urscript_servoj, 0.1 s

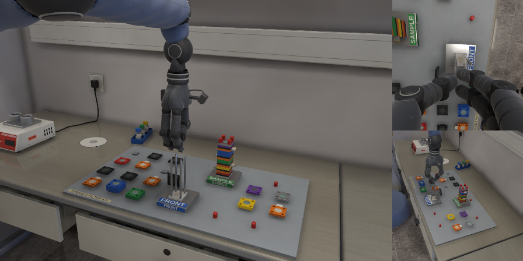R joints 126 71 -128 110 -84 9 -78, 632 -570 196, -1 0 -100, -92 -40 1, 0, tips 0 -11 177, 15 7 178, -15 7 178. Torso joints 672. Base. Camera 77 -1228 552, 65 68 -34, 73 -68 2
servoj([2.1972, 1.2401, -2.2292, 1.9115, -1.4645, 0.1589, -1.3657])
rq_move(255)
set_thumb([0.000, -0.011, 0.177])
set_index([0.015, 0.007, 0.178])
set_middle([-0.015, 0.007, 0.178])
set_torso([0.672])
set_base([0.000, 0.000, 0.0000])

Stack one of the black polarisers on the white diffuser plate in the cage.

servoj([2.1953, 1.2367, -2.2277, 1.9115, -1.4632, 0.1600, -1.3623])
set_thumb([0.000, -0.010, 0.176])
set_index([0.015, 0.006, 0.178])
set_middle([-0.015, 0.005, 0.177])
set_base([0.000, 0.000, 0.0003])
